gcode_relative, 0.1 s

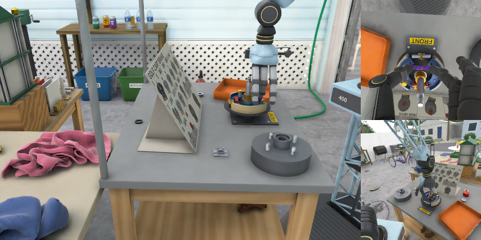R 419 -225 121, 0 0 -100, 44 90 0, 43, tips 0 -35 176, 30 95 176, 0 32 178, -30 94 177. Base. Camera 1135 708 555, -35 -83 -44, -92 39 -1

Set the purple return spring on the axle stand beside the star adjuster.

G91 G1 X0.3 Y0.2 Z-0.8 A0.0 B0.0 C0.0 S28.4
